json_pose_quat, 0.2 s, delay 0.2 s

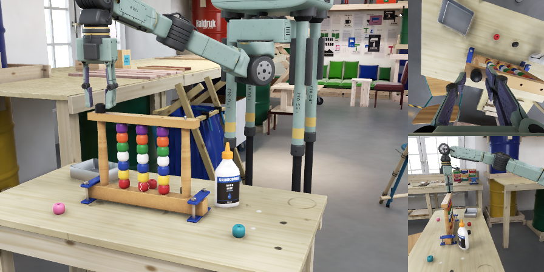R 876 -177 259, 0 -1 -100, -30 96 -1, 41. Camera 1731 499 414, -88 -41 -23, -42 91 0
{"arm": {"position": [0.876, -0.177, 0.259], "rotation": [0.003, 0.150, -0.989, 0.003], "gripper": 0.041}}

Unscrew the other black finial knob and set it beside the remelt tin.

{"arm": {"position": [0.876, -0.177, 0.248], "rotation": [0.003, 0.139, -0.990, 0.003]}}
